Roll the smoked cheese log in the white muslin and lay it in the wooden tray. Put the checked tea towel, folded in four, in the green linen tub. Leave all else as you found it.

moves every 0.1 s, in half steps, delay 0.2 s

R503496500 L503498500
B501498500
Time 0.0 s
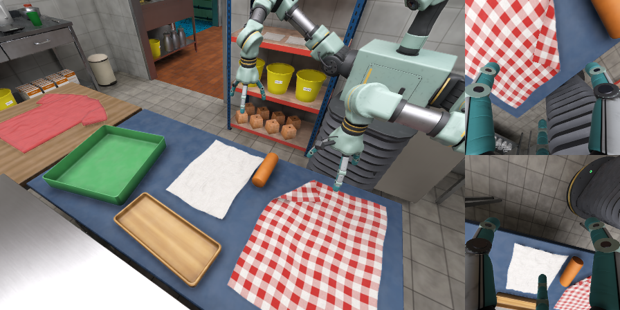C544 R516618457500600500573500432142t500418647i571541647m429541647e544534517 L583625366500600500427500568142t500582647i571459647m429459647e643568330

B502493502
B504486504
B506479506
B508472507
B510465509
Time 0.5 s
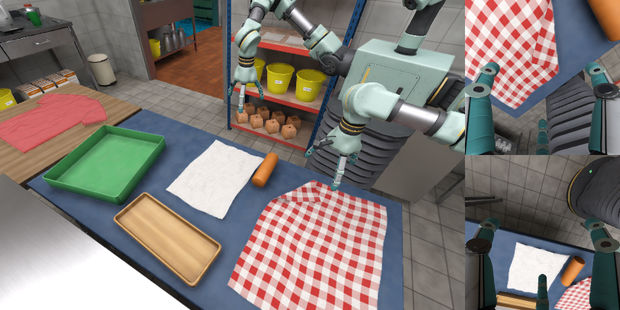C544 R513618457500600500574500433142t500418647i571541647m429541647e541534518 L580625367500600500426500567142t500582647i571459647m429459647e641568331

B512459511
B513454512
B515449513
B516445515
B518441516
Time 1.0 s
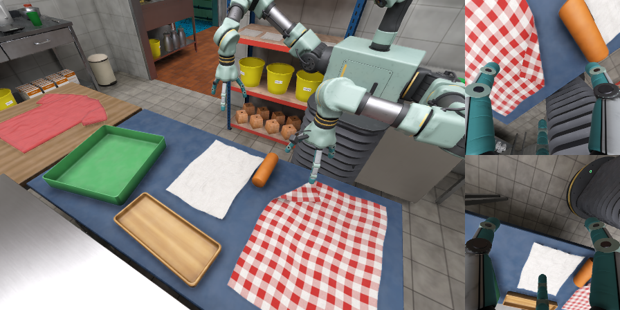C544 R491618462500600500577500436142t500418647i571541647m429541647e515534523 L561625374500600500423500564142t500582647i571459647m429459647e623568342

B518438516
B519435517
B519434517
B520434518
B520434517
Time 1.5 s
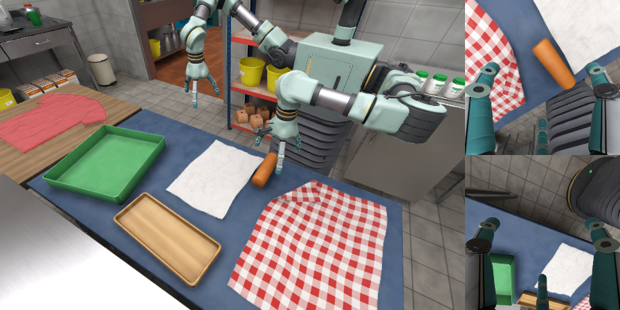C544 R459618466500600500581500441142t500418647i571541647m429541647e480534529 L535625384500600500419500559142t500582647i571459647m429459647e599568354

B519435517
B518437517
B518439517
B517442515
B516446514
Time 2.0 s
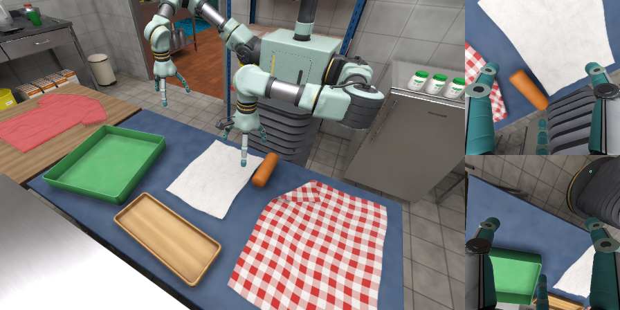C544 R426618469500600500584500446142t500418647i571541647m429541647e443534533 L507625391500600500416500554142t500582647i571459647m429459647e573568366

B515451513
R506496500 B513456512
B511461510
B509467508
B508474507
